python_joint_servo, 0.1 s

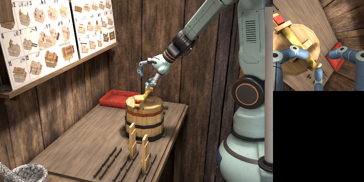R joints 23 -6 138 86 17 -42, 419 -113 266, 66 0 -75, 38 -86 33, 44, tips 0 -30 133, 26 15 133, -26 15 133. Torso joints 274. Base. Camera 52 1042 675, 31 -88 -35, -94 -33 0
arm.servo_j([0.408, -0.102, 2.407, 1.495, 0.301, -0.726])
arm.gripper.move(0.044)
arm.move_thumb(0.000, -0.030, 0.133)
arm.move_index(0.026, 0.015, 0.133)
arm.move_middle(-0.026, 0.015, 0.133)
torso.move(0.274)
base.move(0.000, 0.000, 0.000)

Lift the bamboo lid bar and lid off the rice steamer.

arm.servo_j([0.401, -0.093, 2.412, 1.510, 0.293, -0.738])
arm.move_thumb(0.000, -0.031, 0.132)
